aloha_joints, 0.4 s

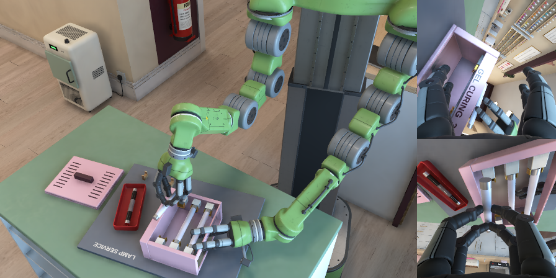R joints 16 0 73 55 124 136 36, 581 -362 154, 31 -17 -93, 28 96 -9, 10, tips 18 -11 146, 18 15 146, -18 8 145, -18 -2 144. L joints -26 22 30 29 111 -43 117, 660 -254 100, 46 -89 -1, 44 21 87, 126, tips 18 74 147, 18 -74 146, -18 -74 147, -18 74 147. Torso joints 690. Base. Camera 1236 15 1077, -68 -26 -69, -31 95 -4
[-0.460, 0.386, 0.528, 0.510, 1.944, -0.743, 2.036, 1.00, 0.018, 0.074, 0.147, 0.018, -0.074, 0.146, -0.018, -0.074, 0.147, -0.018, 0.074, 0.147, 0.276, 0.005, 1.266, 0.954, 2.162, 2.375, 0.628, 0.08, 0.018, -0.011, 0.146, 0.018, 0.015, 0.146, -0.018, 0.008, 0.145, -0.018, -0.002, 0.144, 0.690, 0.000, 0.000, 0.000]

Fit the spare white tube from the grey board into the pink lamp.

[-0.460, 0.383, 0.532, 0.510, 1.939, -0.743, 2.039, 1.00, 0.018, 0.074, 0.147, 0.018, -0.080, 0.144, -0.018, -0.074, 0.147, -0.018, 0.074, 0.147, 0.282, 0.029, 1.207, 0.933, 2.328, 2.256, 0.525, 0.00, 0.018, 0.003, 0.138, 0.018, -0.007, 0.136, -0.018, -0.012, 0.134, -0.018, 0.014, 0.135, 0.688, 0.000, 0.000, 0.000]
